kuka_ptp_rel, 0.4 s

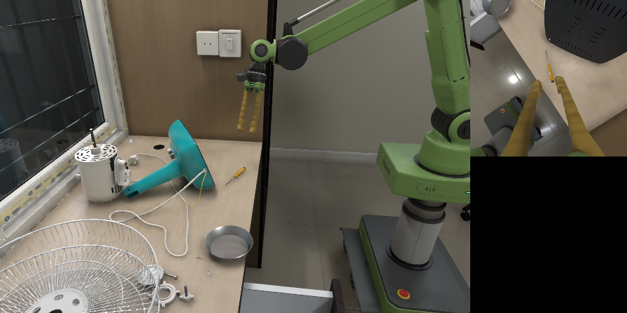R joints 84 24 118 19 80 117, 199 -746 168, 31 -14 -94, -39 -92 0, 30. Torso joints 91. Camera 1252 -644 606, -88 -12 -46, -13 99 0

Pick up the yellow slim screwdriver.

PTP_REL {A1 -0.05, A2 0.00, A3 -0.16, A4 -0.01, A5 -0.01, A6 0.05}
SET_torso({t1 -36.2})
